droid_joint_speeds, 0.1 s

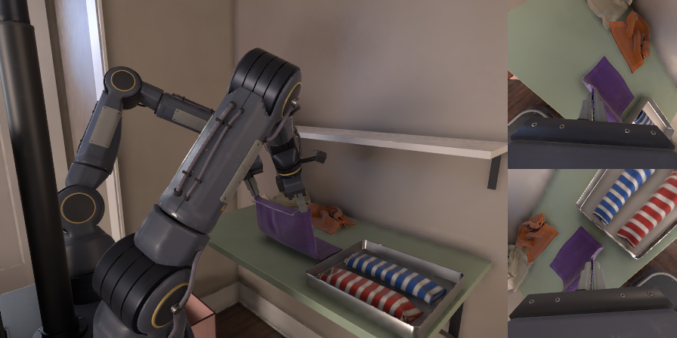R joints -15 36 14 89 -50 50 -84, 573 -61 187, 44 0 -90, -63 -71 -31, 3. L joints -6 29 11 94 -45 44 -95, 573 146 186, 44 0 -90, 64 -71 31, 3. Torso joints 460. Base. Camera -93 -622 489, 64 74 -22, 76 -65 -1

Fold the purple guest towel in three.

[0.02, -0.04, 0.02, 0.23, 0.08, 0.00, 0.05, 0.99, 0.02, -0.06, 0.00, 0.26, 0.04, -0.02, 0.06, 0.99, 0.000, 0.000, 0.000, 0.00]
